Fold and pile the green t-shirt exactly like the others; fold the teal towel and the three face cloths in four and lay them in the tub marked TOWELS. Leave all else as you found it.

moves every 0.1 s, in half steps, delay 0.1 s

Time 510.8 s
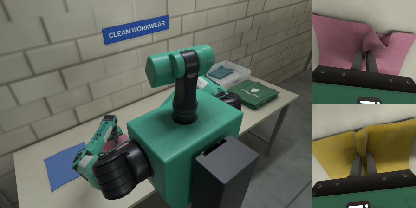C535 R479754481500600500584500554013e545644513 L414753496500600501582500557012e405686403

R504496499 L500500497
R503480498500500500496 L500486497500500500496
R502464499 L500472497e487488500
R500450497500500500496 L499460496
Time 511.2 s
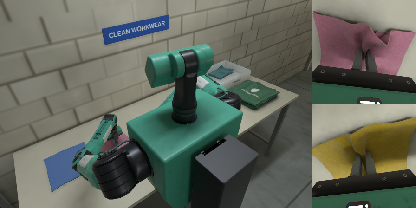C535 R480751481499600500584500554010e546643514 L415752496500600500582500557009e405686403

R500442497 L500452497
R502440499 L502450496
R503436500 L500446497
R501432502e508454504 L499442498
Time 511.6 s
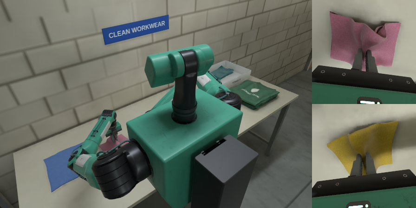C535 R480739481499600500584501554010e549636515 L415742495500600500582500557009e401683402

R502428503 L502440499
R506426505500498497500 L504440495
R509424508 L504436495
R509420511500498500500 L504432495
